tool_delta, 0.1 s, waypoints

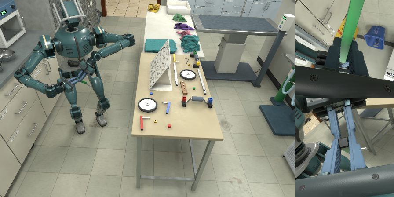R -479 883 1192, 53 13 84, 80 27 -54, 15. L -466 894 1217, -56 64 -52, 80 26 -54, 15. Base. Camera 1882, 2 66 75, 100 -4 0

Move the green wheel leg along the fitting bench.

R475507503501500499485 L519507517499501499485 B500500500
